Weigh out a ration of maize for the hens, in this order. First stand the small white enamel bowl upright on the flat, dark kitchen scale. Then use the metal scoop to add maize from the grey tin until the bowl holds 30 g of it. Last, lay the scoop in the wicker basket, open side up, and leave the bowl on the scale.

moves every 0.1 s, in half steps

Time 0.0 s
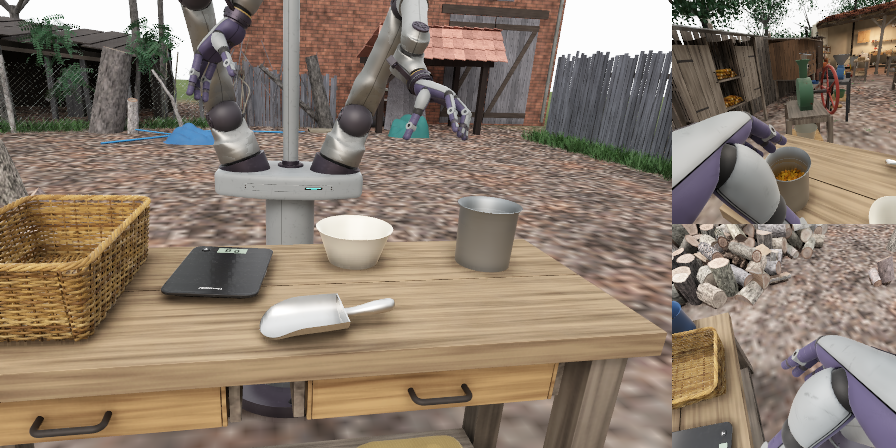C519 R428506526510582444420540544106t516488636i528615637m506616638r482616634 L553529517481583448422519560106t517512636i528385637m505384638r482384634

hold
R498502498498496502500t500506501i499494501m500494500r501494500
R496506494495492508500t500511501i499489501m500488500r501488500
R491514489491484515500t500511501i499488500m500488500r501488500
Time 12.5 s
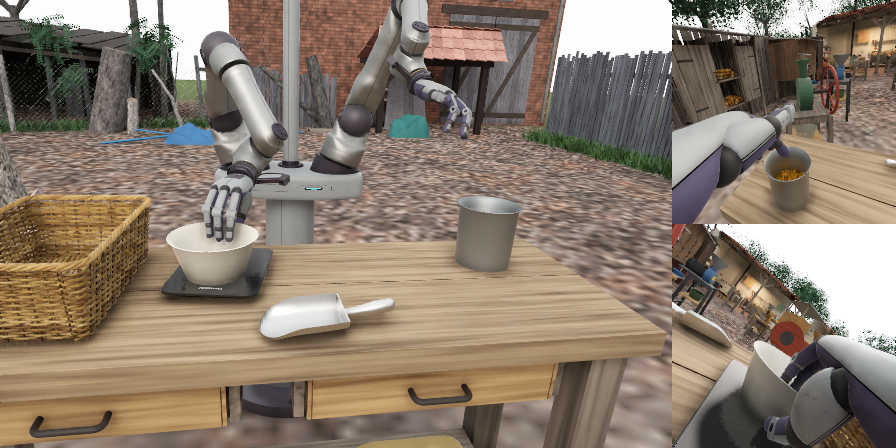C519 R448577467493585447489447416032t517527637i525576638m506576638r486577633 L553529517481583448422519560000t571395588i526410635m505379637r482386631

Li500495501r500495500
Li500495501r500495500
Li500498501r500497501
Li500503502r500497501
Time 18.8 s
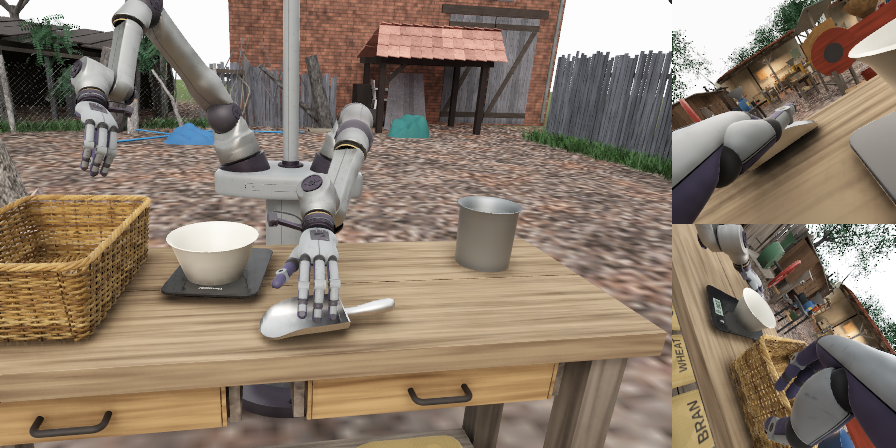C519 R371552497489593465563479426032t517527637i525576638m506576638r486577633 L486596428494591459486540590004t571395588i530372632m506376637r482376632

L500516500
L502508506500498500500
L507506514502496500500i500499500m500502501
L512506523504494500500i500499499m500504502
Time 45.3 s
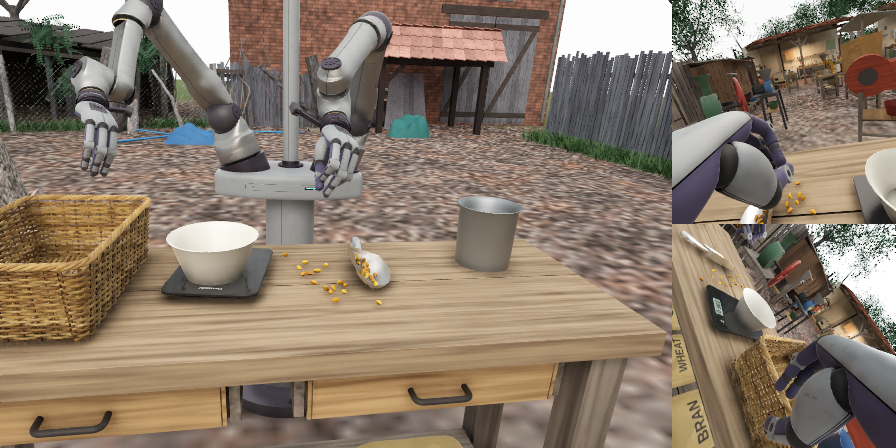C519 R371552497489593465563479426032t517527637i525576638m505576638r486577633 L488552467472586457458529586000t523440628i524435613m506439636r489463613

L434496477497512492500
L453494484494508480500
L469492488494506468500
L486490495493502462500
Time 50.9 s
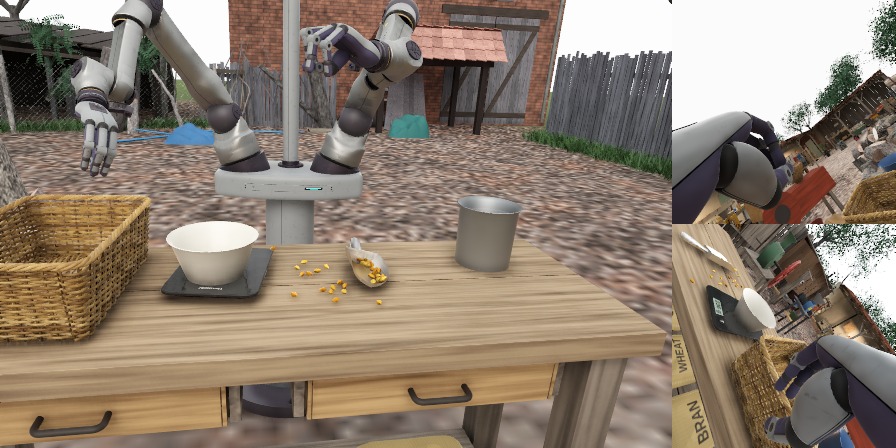C519 R371552497489593465563479426032t517527637i525576638m506576638r486577633 L485500482440561449546579541000t523440628i524435613m506439636r489463613

L544550555540514477500
L554556550540508475500
L564560545540502473500
L571562541540494471500
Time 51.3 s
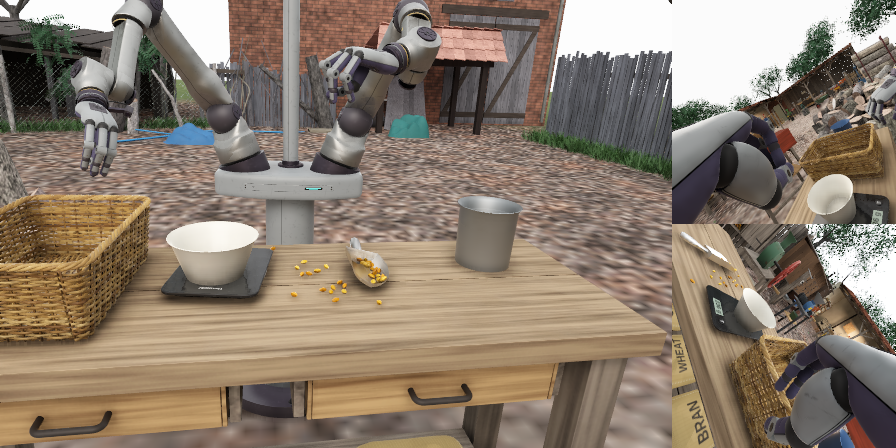C519 R371552497489593465563479426032t517527637i525576638m505576638r486577633 L498513494452583473560554559000t523440628i524434613m505439636r489463613

L581562538538488469500
L593564533536482467500
L600562526532478470500
L606558520528474470500
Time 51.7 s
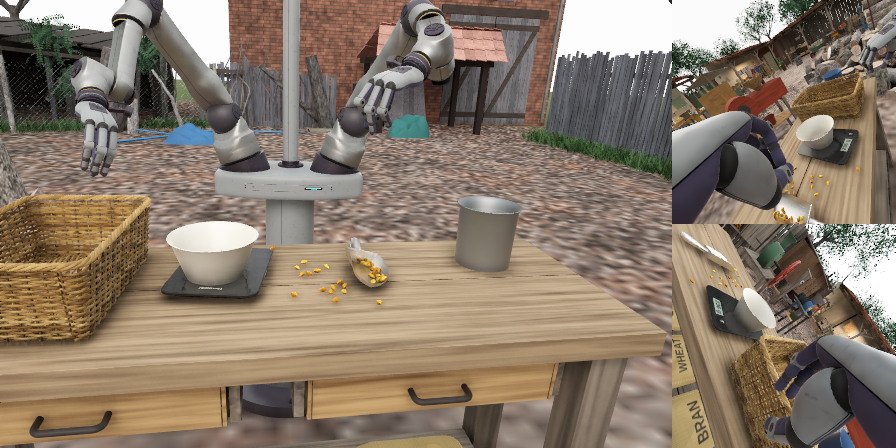C519 R371552497489593465563479426032t517527637i525576638m506576638r486577633 L520527501475596490558523578000t523440628i524434613m506439636r489463613

L607552512524472470500
L611548506522472470500
L600540498516474475500
L584534498509478483500
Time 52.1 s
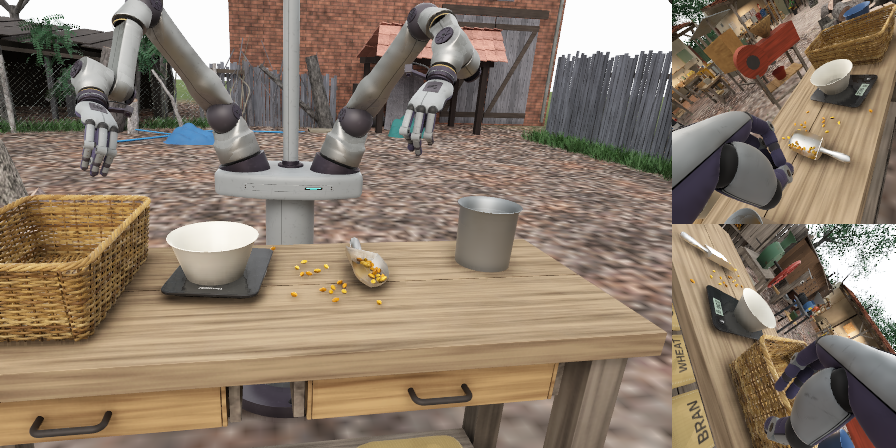C519 R371552497489593465563479426032t517527637i525576638m505576638r486577633 L543537502495600501543501590000t523440628i524434613m505439636r489463613

L548520498503488492500
hold
L500500500
hold
hold
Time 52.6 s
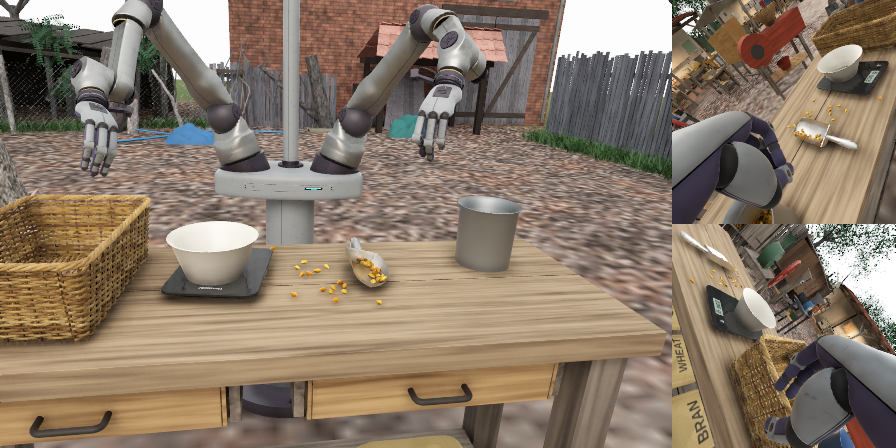C519 R371552497489593465563479426032t517527637i525576638m505576638r486577633 L548539502498600501540500592000t523440628i524434613m505439636r489463613

L502496496500496502500
L505494492502494504500
hold
L502500498500498500500
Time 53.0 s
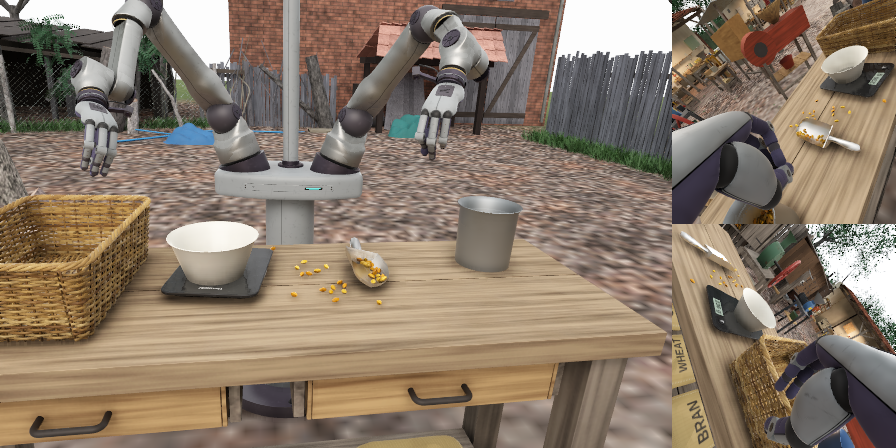C519 R371552497489593465563479426032t517527637i525576638m506576638r486577633 L548538501496600502537499593000t523440628i524434613m506439636r489463613

hold
hold
Lt501494493i501491501m500516484r500506483
Lt498523499i502477513m500521469r500506476
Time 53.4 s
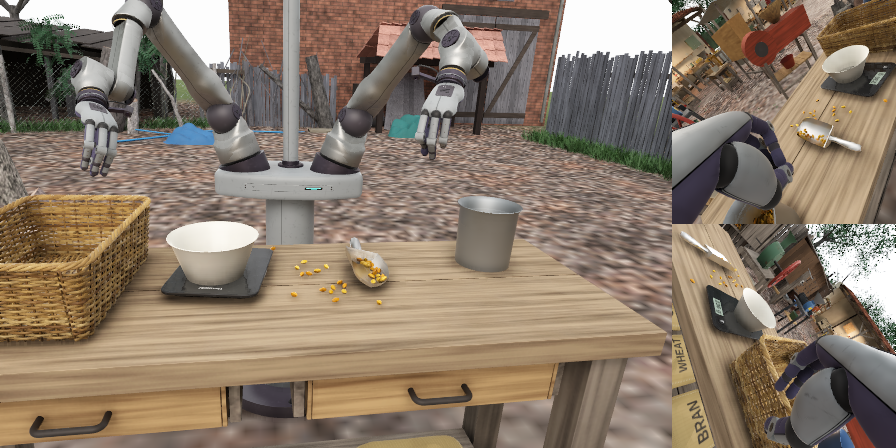C519 R371552497489593465563479426032t517527637i525576638m505576638r486577633 L548538501496600502537500593000t523439627i525433613m506444632r489466609

Lt496540506i502473524m500518472
Lt494551512i502476520m500509483
Lt495542509i501484510m500504492r500500497
Lt497529504i501483503m500502494
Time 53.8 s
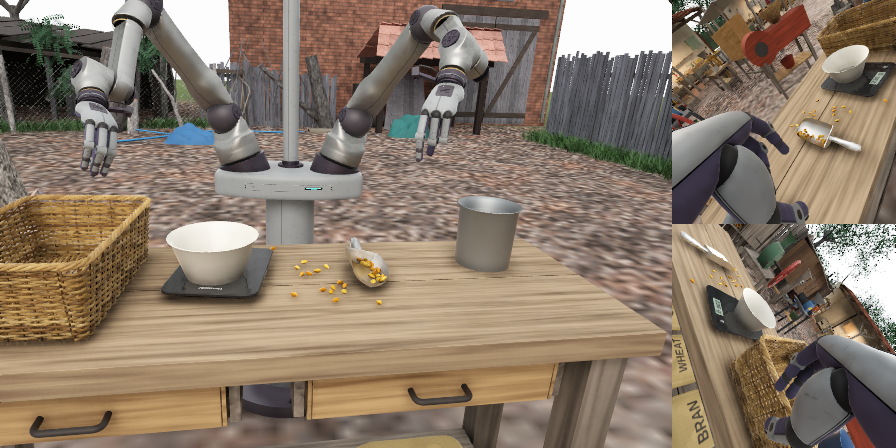C519 R371552497489593465563479426032t517527637i525576638m506576638r486577633 L548538501496600502537500593041t518490637i527401637m505463603r489469589

Lt500518500
Lt500509499
Lt500508498i501495499m500500499
hold
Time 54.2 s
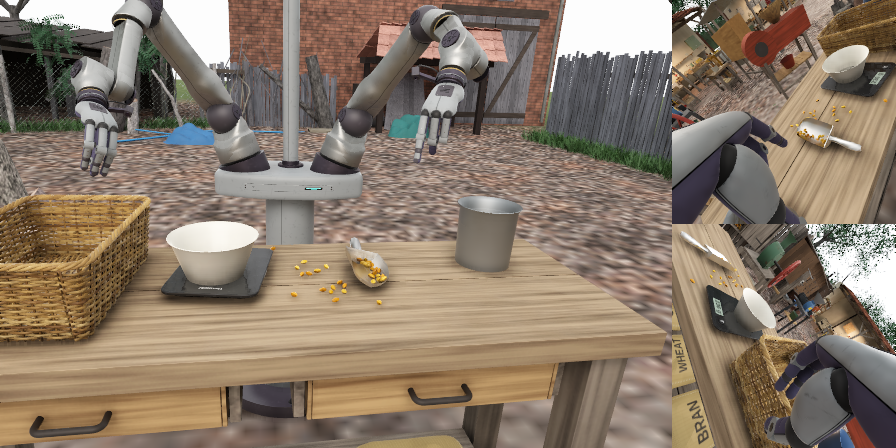C519 R371552497489593465563479426032t517527637i525576638m505576638r486577633 L548538501496600502537500593064t517507637i528389638m505464599r489469589

hold
L494502494496496502500t499491501i499507500
L487504489492492503500t500484501i499512500
L477508484488484501500t500485501i499512500
